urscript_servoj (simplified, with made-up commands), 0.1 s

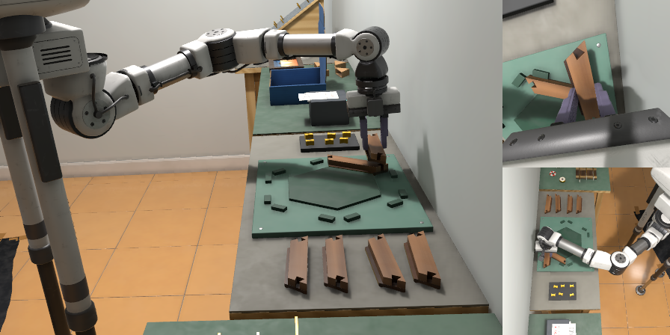R joints -10 101 91 74 81 89 64, 795 -285 890, 4 -3 -100, 79 -61 5, 30. Torso joints 550. Camera -61 -1130 1327, 49 79 -38, 83 -55 -7
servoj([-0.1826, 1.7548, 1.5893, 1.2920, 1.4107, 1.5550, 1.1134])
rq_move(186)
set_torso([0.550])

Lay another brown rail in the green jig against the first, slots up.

servoj([-0.0770, 1.7564, 1.5982, 1.2719, 1.3997, 1.5675, 1.0151])
rq_move(213)
